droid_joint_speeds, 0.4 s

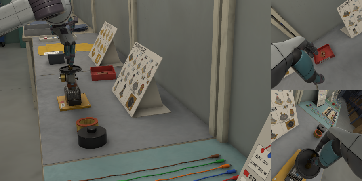R joints 144 30 -105 119 -81 114 -13, 590 -105 222, -1 0 -100, 11 -99 0, 11, tips 22 36 153, 23 80 155, 9 55 93. L joints 94 71 -35 127 73 -93 44, 614 338 305, 0 0 -100, -100 5 0, 80, tips 21 -8 153, 34 -108 155, 9 -108 154. Torso joints 383. Base. Camera 382 -1827 628, 28 91 -31, 95 -31 -3

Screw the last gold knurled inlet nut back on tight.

[0.06, 0.49, 0.03, 0.57, -1.02, -0.73, -1.97, 0.91, 0.000, 0.000, 0.000, 0.000, 0.000, 0.000, 0.000, 0.000, 0.000, 0.00, 0.00, 0.00, 0.00, 0.00, 0.00, 0.00, 0.33, 0.000, 0.000, 0.000, 0.000, 0.000, 0.000, 0.000, 0.000, 0.000, 0.000, 0.000, 0.000, 0.000]
